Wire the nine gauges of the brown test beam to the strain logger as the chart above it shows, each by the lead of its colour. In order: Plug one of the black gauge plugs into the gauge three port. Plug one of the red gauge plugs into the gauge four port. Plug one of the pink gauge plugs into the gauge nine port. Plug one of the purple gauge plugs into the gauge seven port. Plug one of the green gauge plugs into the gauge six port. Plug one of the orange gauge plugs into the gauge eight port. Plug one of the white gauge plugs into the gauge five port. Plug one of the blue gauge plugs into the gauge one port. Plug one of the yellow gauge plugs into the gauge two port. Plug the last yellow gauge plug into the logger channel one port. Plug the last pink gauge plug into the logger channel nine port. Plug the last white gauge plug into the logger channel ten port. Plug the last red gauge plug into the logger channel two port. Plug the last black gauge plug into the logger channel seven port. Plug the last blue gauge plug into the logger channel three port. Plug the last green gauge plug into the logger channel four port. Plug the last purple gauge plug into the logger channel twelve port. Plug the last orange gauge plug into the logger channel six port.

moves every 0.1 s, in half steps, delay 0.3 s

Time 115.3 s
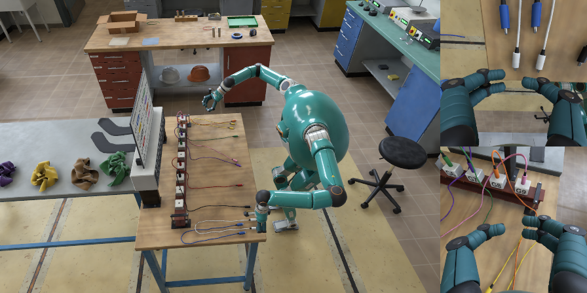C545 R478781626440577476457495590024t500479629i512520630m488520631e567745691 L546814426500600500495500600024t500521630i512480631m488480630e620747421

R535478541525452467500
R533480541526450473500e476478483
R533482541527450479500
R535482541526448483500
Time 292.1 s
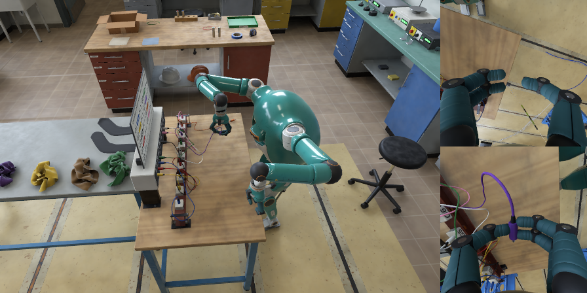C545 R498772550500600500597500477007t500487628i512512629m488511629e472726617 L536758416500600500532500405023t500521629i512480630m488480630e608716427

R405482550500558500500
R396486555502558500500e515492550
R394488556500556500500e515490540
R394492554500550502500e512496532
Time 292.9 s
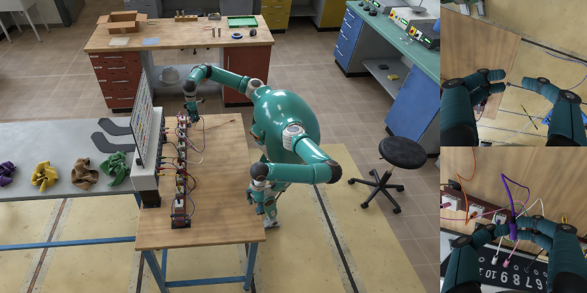C545 R453763573500600500539500408007t500487628i512512629m488511629e478722642 L536758416500600500532500405023t500521629i512480630m488480630e608715427

R410540536502524502500
R424552528500508502500
R446554515
R469546506
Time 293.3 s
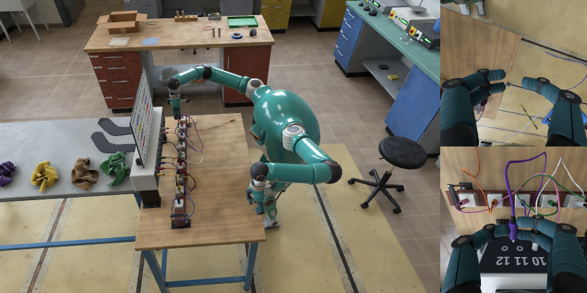C545 R431769584501600500510500401007t500487628i512512629m488511629e477726640 L536758416500600500532500405023t500521629i512480630m488480630e608715427

R486526498
hold
hold
hold
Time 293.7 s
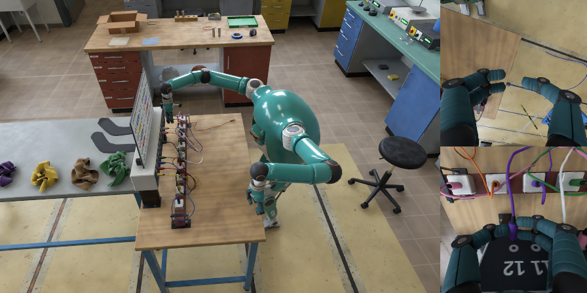C545 R423779587501600500510499400007t500487628i512512629m488511629e476731638 L536758416500600500532500405023t500521629i512480630m488480630e608715427

hold
Rt500516490i500485491m500485491
R498500500
R492500501500498500500
R486500500
R484500498
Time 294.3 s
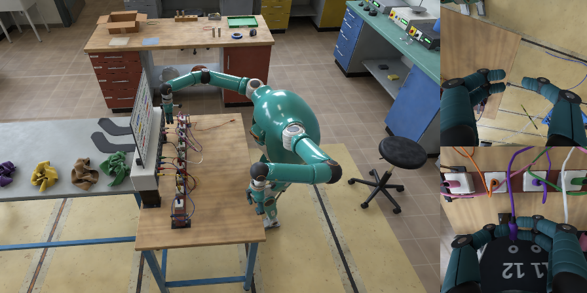C545 R422779586500600500510500401007t500487628i512512629m488511629e476731638 L536758416500600500532500405023t500521629i512480630m488480630e608715427

R486500498
R488500500
R490500501
R490500499
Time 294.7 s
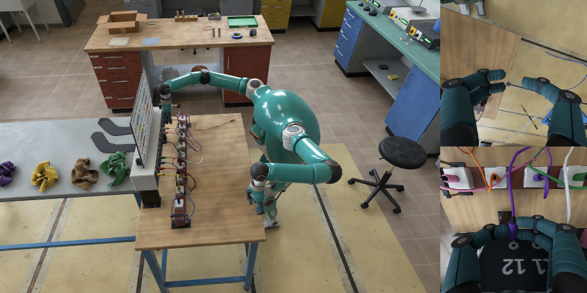C545 R420779586500600499511499401007t500487628i512512629m488511629e475731635 L536758416500600500532500405023t500521629i512480630m488480630e608715427

R490500501
hold
hold
hold
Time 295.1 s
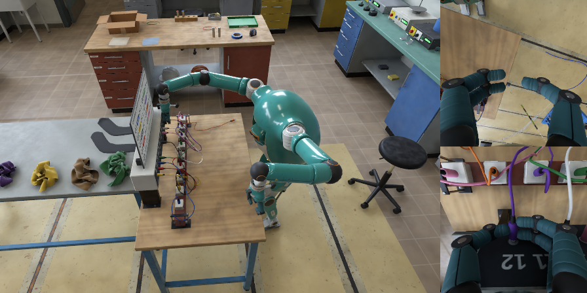C545 R418779586500600500511499401007t500487628i512512629m488511629e474731633 L536758416500600500532500405023t500521629i512480630m488480630e608715427

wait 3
R494500501
R490502501
R488502500
R488500500
R488500500
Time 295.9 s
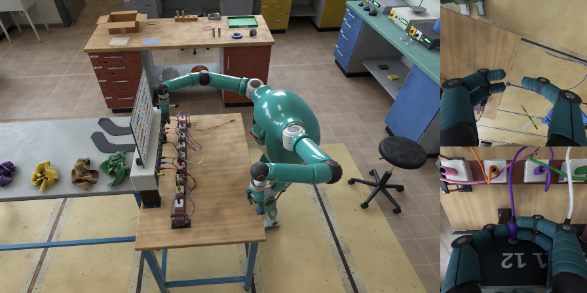C545 R417779586500600500511500401007t500487628i512512629m488511629e474731633 L536758416500600500532500405023t500521629i512480630m488480630e608715427

R486502500
hold
R488502502500496500500
R488502502500494500500
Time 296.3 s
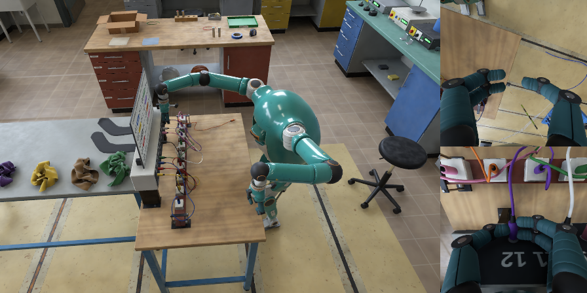C545 R417779586500600500511500401007t500487628i512512629m488511629e474731632 L537758416500600500532500405023t500521629i512480630m488480630e608715427

R488502502500494500500
Rt500516491i500484490
R486502502
R486502502500500500500
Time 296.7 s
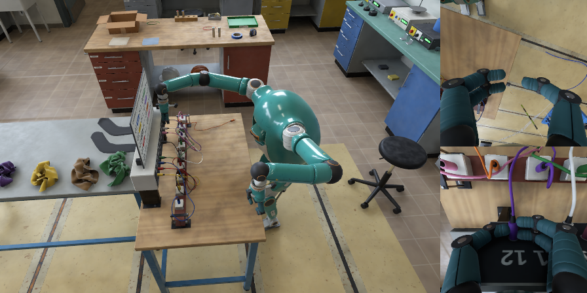C545 R416779586500600500515500401007t500487628i512512629m488511629e474731632 L537758416500600500532500405023t500521629i512480630m488480630e608715427

Rt500517488i500485492m500485492
R484502502
hold
hold
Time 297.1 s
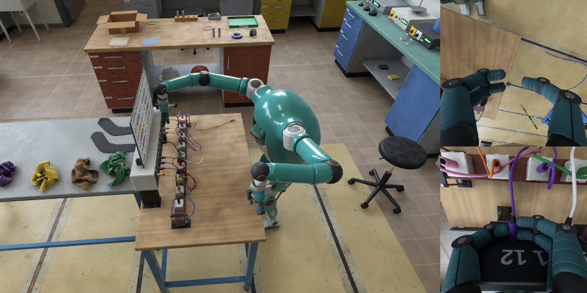C545 R416779586500600500517500401007t500487628i512512629m488511629e474731632 L537758416500600500532500405023t500521629i512480630m488480630e608715427

hold
R496502499t500509495i500492496m500492496
R498500500t500499500i500499500m500499500
Rt500499500i500501500m500501500
Rt500498500i500502500m500503500
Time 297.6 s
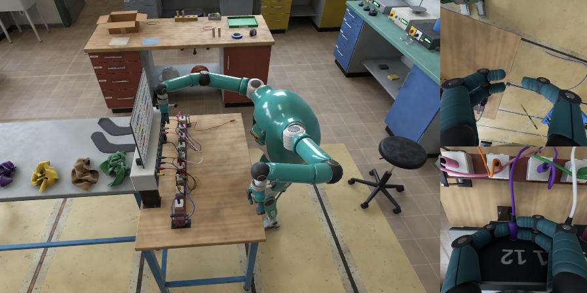C545 R416779586499600500516500401007t500487628i512512629m488511630e474731632 L537758416500600500532500405023t500521629i512480630m488480630e608715427

Rt500497500i500503500m500504500
Rt500494501i500506500m500507500
Rt500494500i500506500m500508500
Rt500496501m500508501
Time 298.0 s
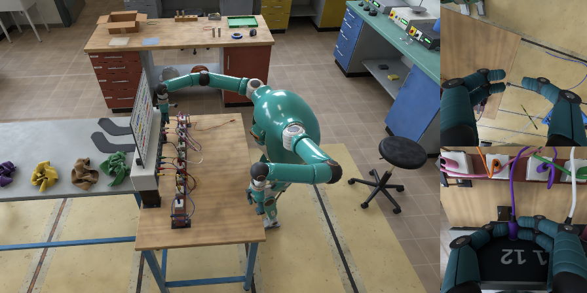C545 R416779586499600500516500401013t500484628i512515630m488513630e474731632 L536758416500600500532500405023t500521629i512480630m488480630e608715427

Ri500502500m500507501
R500496498 L497502504
R504474501 L494504527500504500500
R509446507m500502501 L486508559500512500500
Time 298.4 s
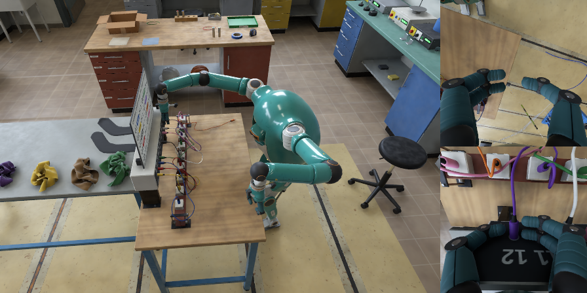C545 R416779587499600500516500401024t500479629i512520630m488521630e474731632 L536758416500600500532500405023t500521629i512480630m488480630e608715427

R521422523m500499501 L480512590500518500500
R535414541m500497500 L475516612500524500500
R548430563 L474518622502530500500
R556456582e537480586 L474518622502534500500
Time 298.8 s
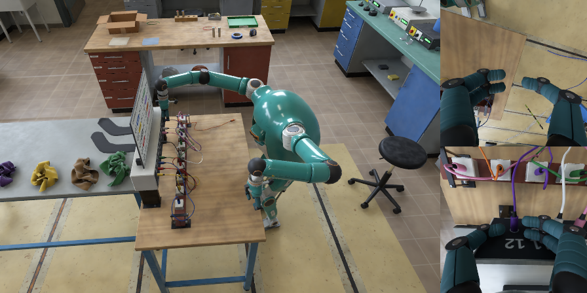C545 R417771588499600500516500401026t500479630i512520630m488524631e474728633 L534759425500600500526500404023t500521629i512480630m488480630e607715427

R558480593e548484595 L474516622502538500500
R560494597500498498500m500499500e558492596 L474516622502542500500
R561502599500494498500e564492591 L472518621502544500500
R559504599500492498500e573488586 L471518623502546500500e396498510
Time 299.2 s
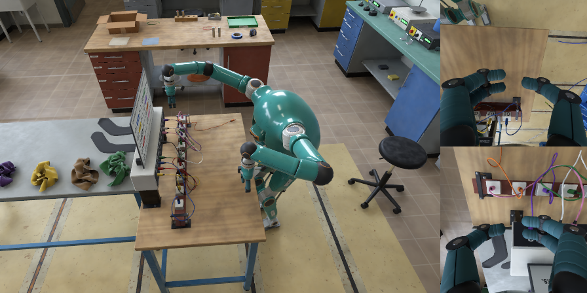C545 R430757605499600500516500401025t500479630i512520630m488521631e484721652 L528764455500600500499500400023t500521629i512480630m488480630e595716425

R560502597500492498500 L474518622500548500500e388496519
R560500597500490498500 L474518620500550500500
R557500590500488498500 L474518622502554500500
R548500579500488498500 L474516620502558500500
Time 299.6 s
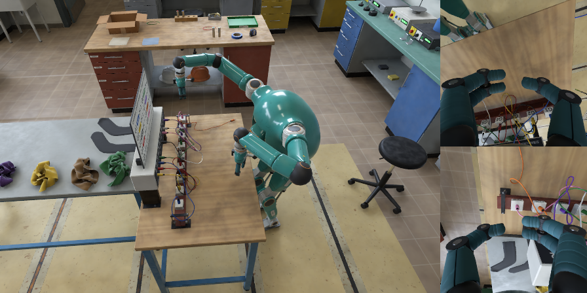C545 R443757627499600500521500402024t500479630i512520630m488520631e500719672 L522768482500600499464499407023t500521629i512480630m488480630e572716427

R538500562502488498500 L474518618502560500500e384508569
R528500548502490500500 L474518620502562500500e388510584
R515500526500494500500 L474518618502562500500e399510591
L475518612502562500500
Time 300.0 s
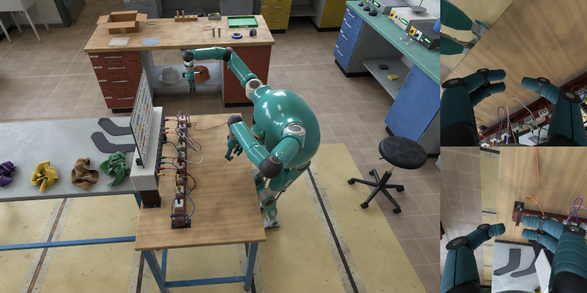C545 R454757644500600500530500405024t500479630i512520630m488520631e516715682 L516772508500600499428500431023t500521629i512480630m488480630e544718440

L478520608500564500500
L478518602500562502500
L480522586502556502500
L485526569502550500500
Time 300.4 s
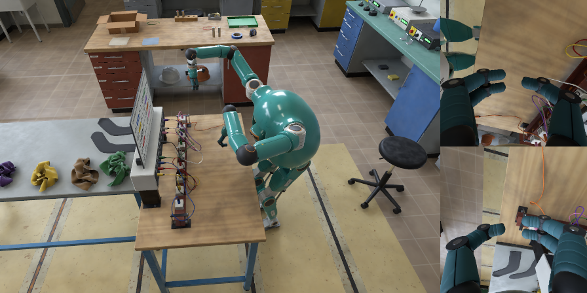C545 R456757648500600500533500405024t500479630i512520630m488520631e520715683 L511776533501600499404501473023t500521629i512480630m488480630e524721461

L490532547502536500500
L494534529502520500500e489514525
L498522514e494508511
L499506504
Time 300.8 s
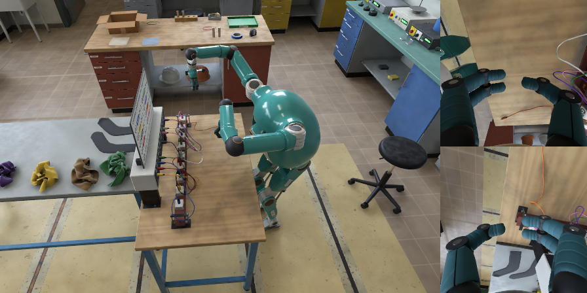C545 R456757648500600500533500405024t500479630i512520630m488520631e520715683 L507781549500600499400500510023t500521629i512480630m488480630e515726476

hold
hold
hold
hold
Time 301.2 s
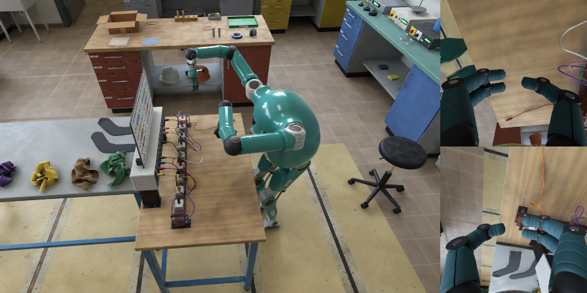C545 R456757648500600500533500405024t500479630i512520630m488520631e520715683 L507784551500600500401500513023t500521629i512480630m488480630e515727478

B500498494
B500496484
B499493472
B498489462
B498486452
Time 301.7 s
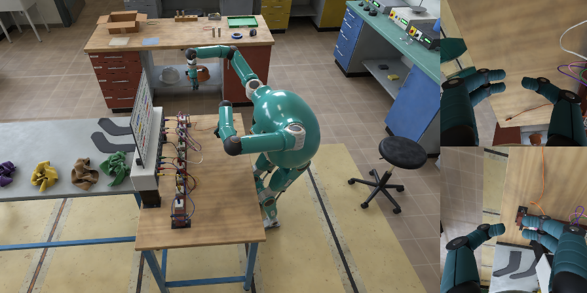C545 R457757649500600500531500405024t500479630i512520630m488520631e522715685 L506784552500600500401500514023t500521629i512480630m488480630e513727480

B498484444
B498483437
B498481430
B497480427
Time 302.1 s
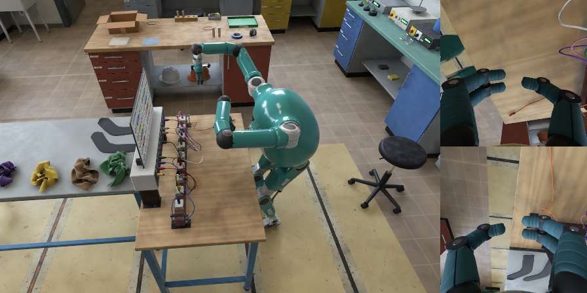C545 R468757671500600500519500402024t500479630i512520630m488520631e539715699 L505784568500600500404500527023t500521629i512480630m488480630e500727497

B497479424
B497479423
B497480425
B497481427
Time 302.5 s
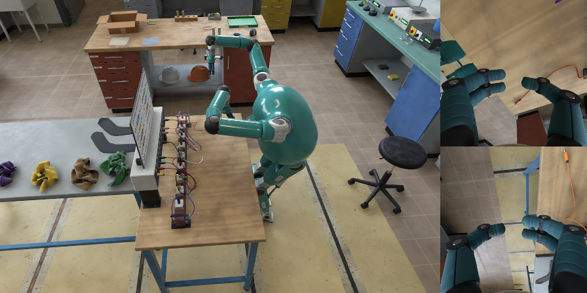C545 R493757703500600500497500400024t500479630i512520630m488520631e569715716 L506784595500600500412500547023t500521629i512480630m488480630e486727528

B497482432
B498483438
B499485445
B499487454
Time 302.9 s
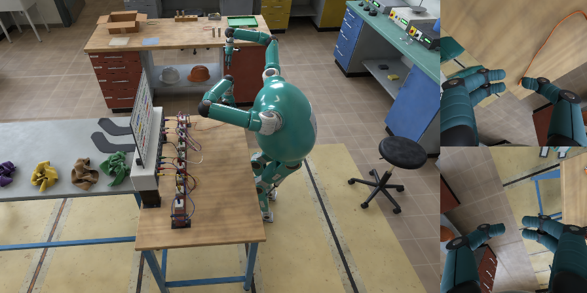C545 R522757728500600500477500403024t500479630i512520630m488520631e594715724 L513784619500600500423500564023t500521629i512480630m488480630e480727552

B499490464
B499493474
B499496485
hold
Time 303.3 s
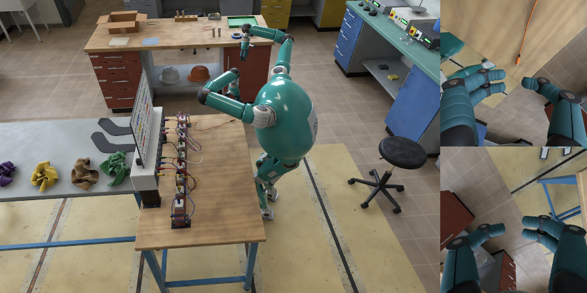C545 R552757745500600500459500409024t500479630i512520630m488520631e624715727 L523784640500600500436500577023t500521629i512480630m488480630e479727582

hold
L494520499500502500500 B500500500
L492544501500504500500
L490564501500506500500
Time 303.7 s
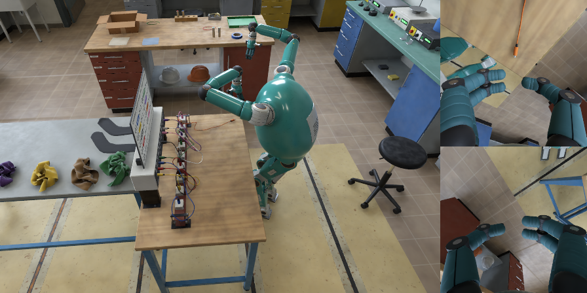C545 R559757747500600500456500410024t500479630i512520630m488520631e629715727 L526784643500600500439500579023t500521629i512480630m488480630e479727586

L488576500502508500500
L488580498502510500500
L490580499500510502500
L496582499500510502500
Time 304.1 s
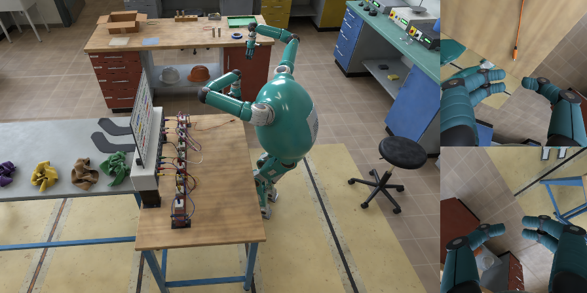C545 R559757747500600500456500410024t500479630i512520630m488520631e629715727 L524793644500600499441501581023t500521629i512480630m488480630e478732585

L500578500502510500500e502540500
L500564500
L500546500
L500534500
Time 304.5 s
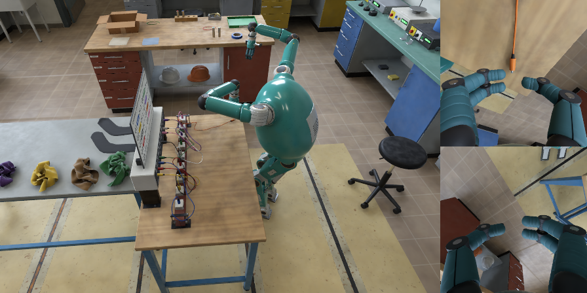C545 R559757747500600500456500410024t500479630i512520630m488520631e629715727 L522813643500600500449500586023t500521629i512480630m488480630e478746585

L500526500
L500522500
L500516500
L500508500
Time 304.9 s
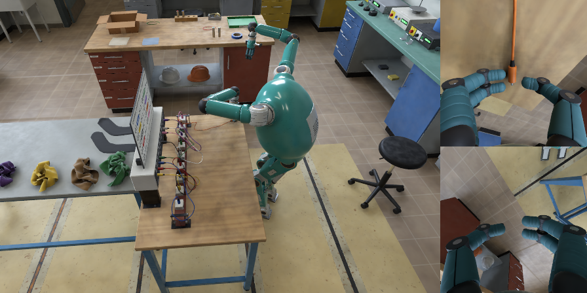C545 R559757747500600500456500410024t500479630i512520630m488520631e629715727 L522823644500600500450499586023t500521629i512480630m488480630e479751585

hold
hold
Lm500499501
hold
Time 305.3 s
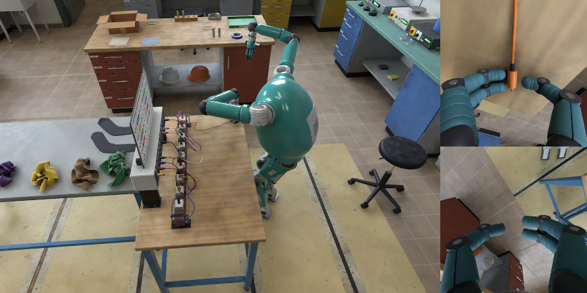C545 R559757747500600500456500410024t500479630i512520630m488520631e629715727 L522826644500600500450499586023t500521629i512480630m488480630e479752585

Li500499501
Lt500501501
hold
L498502500
L493500493i500499502m500499502
L489498489
L491500491m500499501
hold
L500504500
L500506500t500495500i500505500m500504500
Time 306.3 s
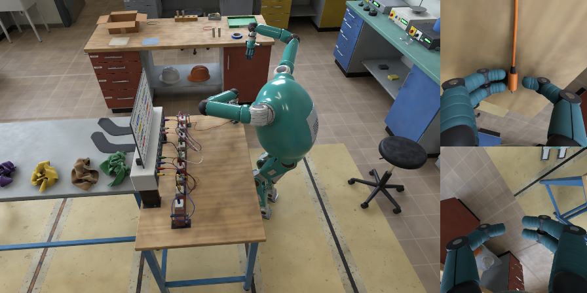C545 R559757747500600500456500410024t500479630i512520630m488520631e629715727 L521825642500600501450499586024t500522630i512480631m488480631e478751583

Li500506500m500505500
Lt500495500m500505500
Lt500497500i500505500m500505500
Lt500497500i500505500m500505500
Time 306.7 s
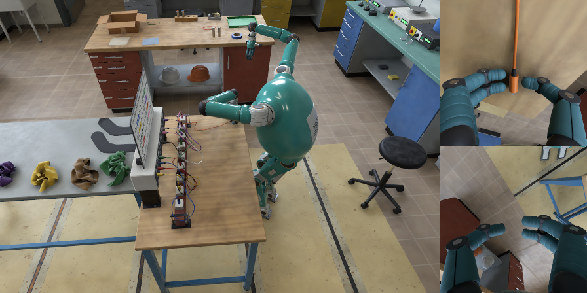C545 R559757747500600500456500410024t500479630i512520630m488520631e629715727 L521825642500600500450499586019t500518630i512483631m488482631e478751583

Li500505500m500505500
Lt500502500i500500501m500505500
Lt500497498i500502499m500502499
Lt500489493i500508495m500507495
